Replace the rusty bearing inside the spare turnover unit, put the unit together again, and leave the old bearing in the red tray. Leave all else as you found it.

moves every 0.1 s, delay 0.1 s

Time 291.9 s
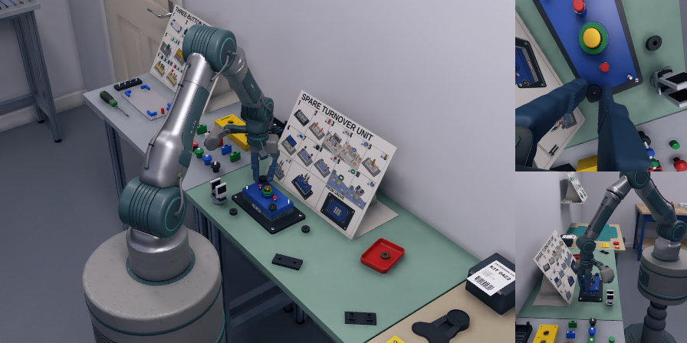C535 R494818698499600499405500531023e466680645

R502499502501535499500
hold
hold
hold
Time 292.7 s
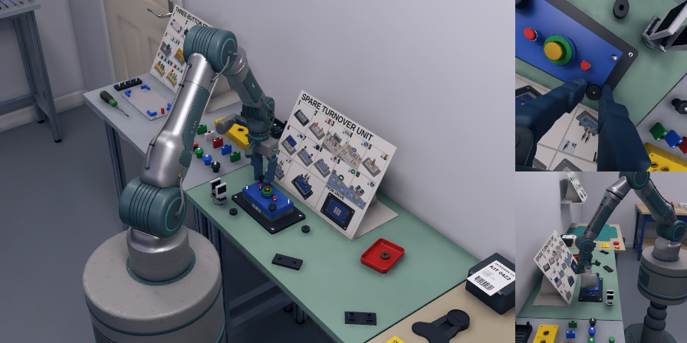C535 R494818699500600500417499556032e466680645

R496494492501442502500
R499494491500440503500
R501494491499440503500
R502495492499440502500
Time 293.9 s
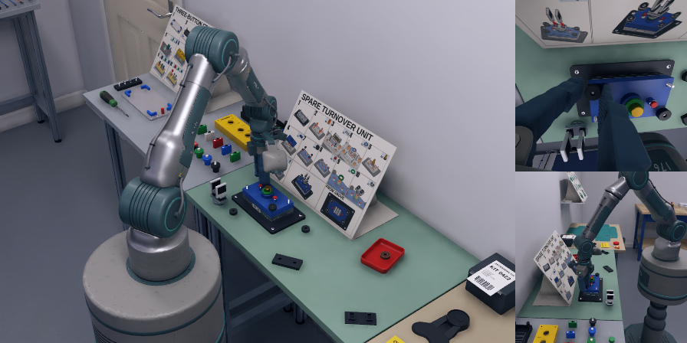C535 R498818694503600491536491407029e467681646

R500498499
hold
R500499499501501500471
hold
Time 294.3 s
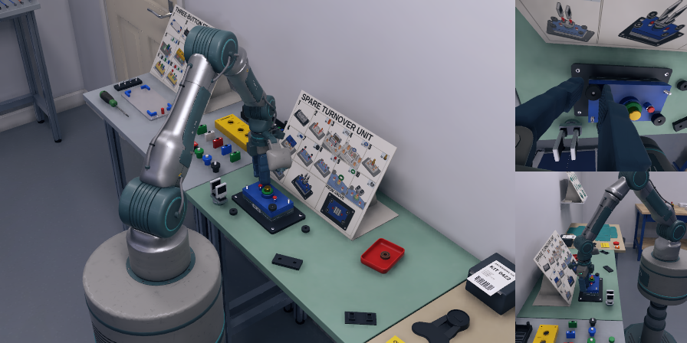C535 R498818694504600491537490408029e466681646

R499499500500504500500
R497499500500522500500
R495499499500541500500
R494499500501550500500
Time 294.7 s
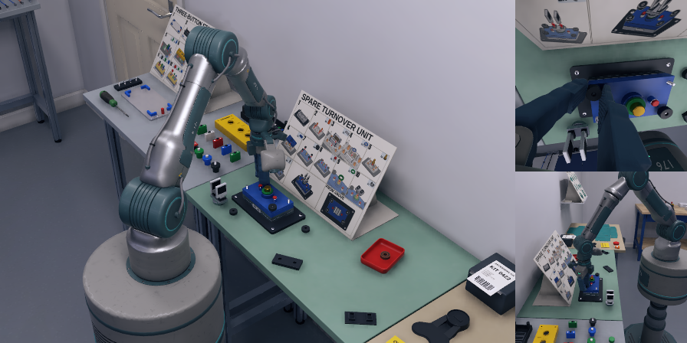C535 R497818694501599490507490401023e467682646

R494499501501552500500
R495499502501552500500
R495499503501552500500
R496499504500552500500
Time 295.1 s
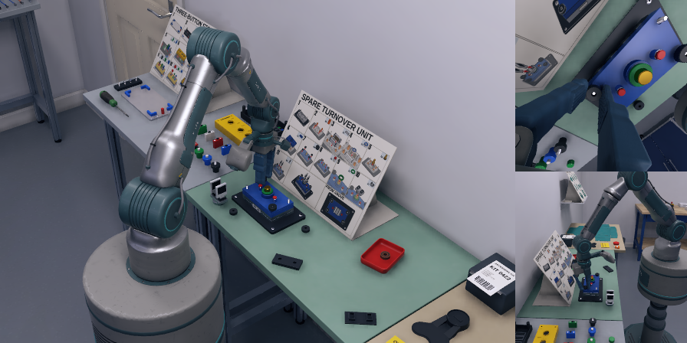C535 R495818695494600492435490424023e468682645

R497499504500551499500
R498499504501548499500
R499499504501544500500
R500499504501538500500
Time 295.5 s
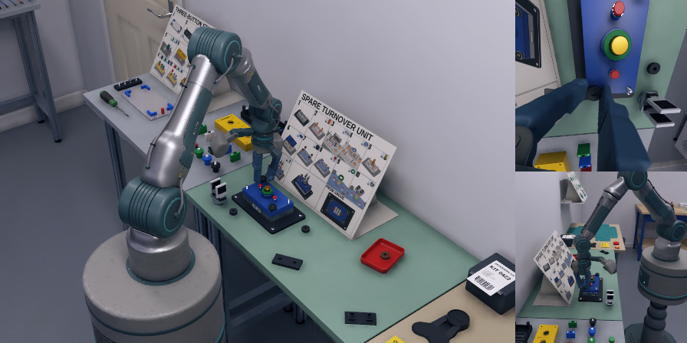C535 R494818697490600498402490484023e469681645

R500499503500531500500
R501499501500518500500
hold
hold
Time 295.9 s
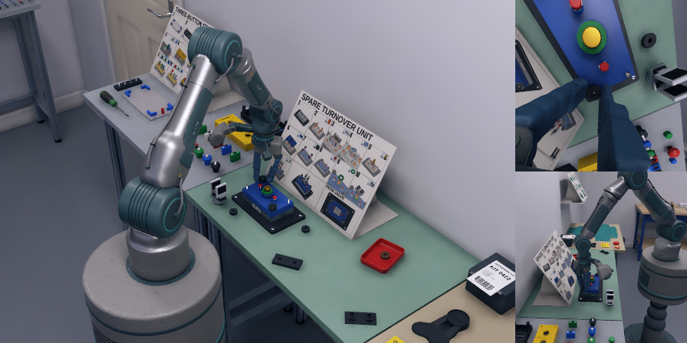C535 R494818698490599501401490512023e469681644

R501499501501525499500
R502499503500545499500
R502499502500534500500
R501499501501513500500
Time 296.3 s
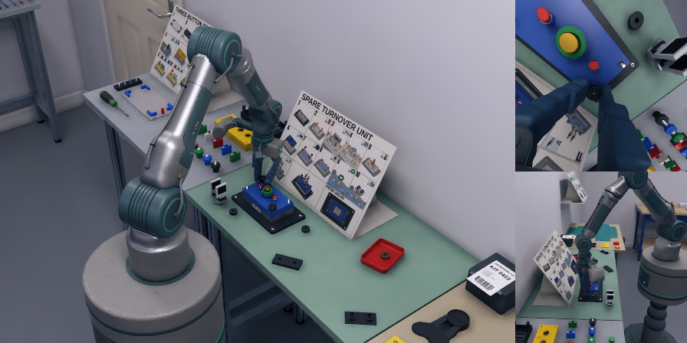C535 R494818699491600504414490550022e469681644

R500499499
hold
R500499499500502500510
R500499499500502500507
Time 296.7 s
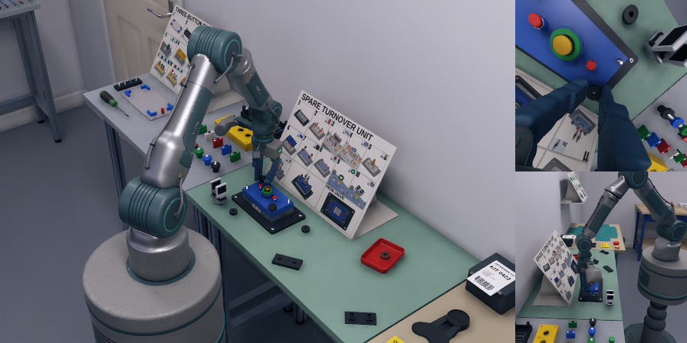C535 R494818699492600505415490552022e469680643

hold
R500499499500501500500
R500497498
R501487497500501500500
